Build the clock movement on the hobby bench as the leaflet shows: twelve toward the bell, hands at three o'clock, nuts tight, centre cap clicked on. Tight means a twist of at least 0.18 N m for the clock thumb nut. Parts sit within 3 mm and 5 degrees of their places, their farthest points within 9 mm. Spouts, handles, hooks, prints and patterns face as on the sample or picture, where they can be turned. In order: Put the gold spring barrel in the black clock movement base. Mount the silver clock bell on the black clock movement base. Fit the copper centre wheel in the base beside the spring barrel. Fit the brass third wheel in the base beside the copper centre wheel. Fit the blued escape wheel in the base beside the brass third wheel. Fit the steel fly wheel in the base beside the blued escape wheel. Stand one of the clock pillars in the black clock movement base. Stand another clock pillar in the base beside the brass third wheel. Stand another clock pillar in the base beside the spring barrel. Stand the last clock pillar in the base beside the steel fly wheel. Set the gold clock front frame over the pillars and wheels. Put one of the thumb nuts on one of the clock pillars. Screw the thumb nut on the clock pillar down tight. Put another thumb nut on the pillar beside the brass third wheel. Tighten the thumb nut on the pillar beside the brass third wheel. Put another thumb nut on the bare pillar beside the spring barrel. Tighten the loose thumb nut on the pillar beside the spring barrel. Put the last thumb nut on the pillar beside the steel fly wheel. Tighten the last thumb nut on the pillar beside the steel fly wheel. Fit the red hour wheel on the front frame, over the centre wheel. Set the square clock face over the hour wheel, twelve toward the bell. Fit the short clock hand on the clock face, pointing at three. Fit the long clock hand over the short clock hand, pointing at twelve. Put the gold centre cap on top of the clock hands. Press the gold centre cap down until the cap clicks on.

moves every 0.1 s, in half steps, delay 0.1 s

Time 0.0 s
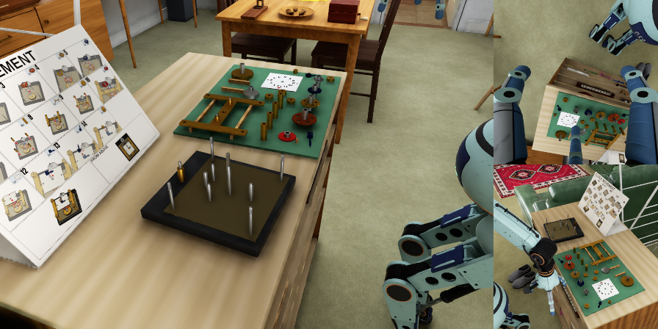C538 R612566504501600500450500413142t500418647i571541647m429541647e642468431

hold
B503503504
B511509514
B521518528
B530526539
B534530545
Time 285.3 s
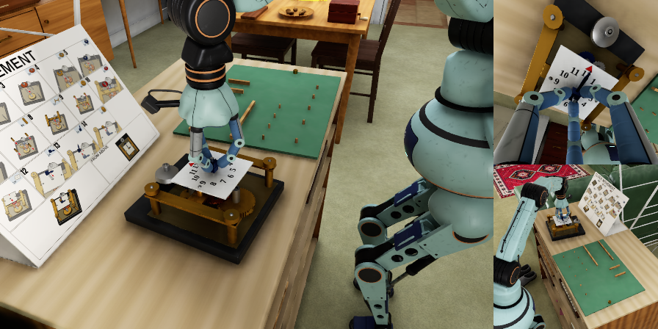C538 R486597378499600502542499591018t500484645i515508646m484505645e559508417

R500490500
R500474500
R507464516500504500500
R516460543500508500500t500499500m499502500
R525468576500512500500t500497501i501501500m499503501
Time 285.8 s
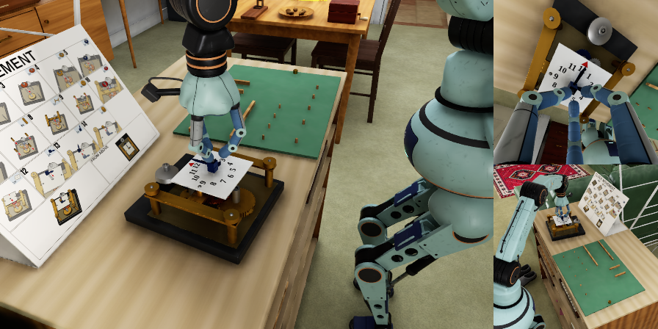C538 R487592381499600502544499590018t500484644i516509646m484505645e560506418

R536488601500516500500t500497502i502501501m498504502
R541506618500522500500t500497502
R542514623500526500500
R544516624501528499500
R545516623501528499500t500499500
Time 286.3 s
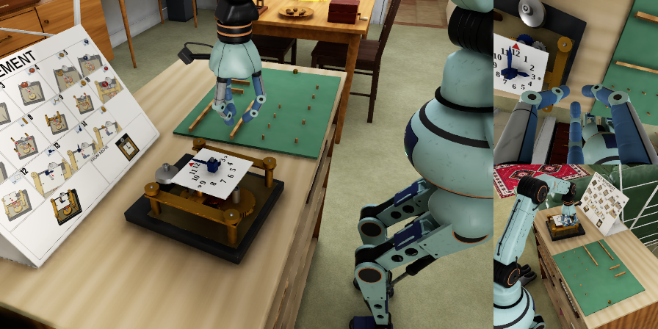C538 R498591413499600501562500578024t500480647i517510646m483509647e572488437

R544518624501530499500m500501500
R544518624500532500500
R544518624500534500500
R544518624501534499500
R544518624501534499500
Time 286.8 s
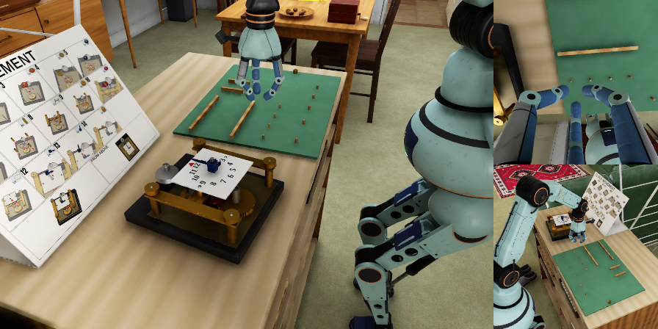C538 R510596447499600501583500556025t500479646i517510646m483510647e580482451

R542518623501534499500
R544518624501534499500
R544518624501534501500
R545518626501534501500
R545518626501532499500
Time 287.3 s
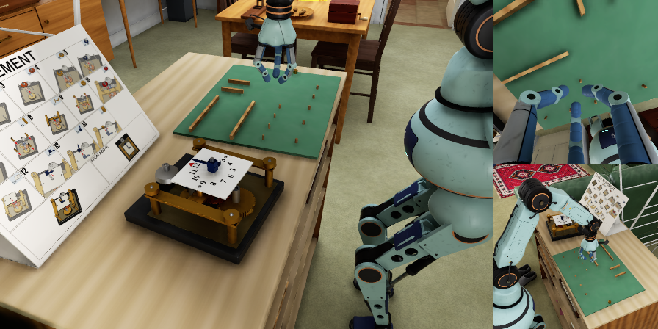C538 R522601481499600500596501526025t500479646i517510646m483510647e584480462

R544518624501530499500
R542518626501528499500
R542518626501526499500
R541518624501524499500
R539518617501522499500
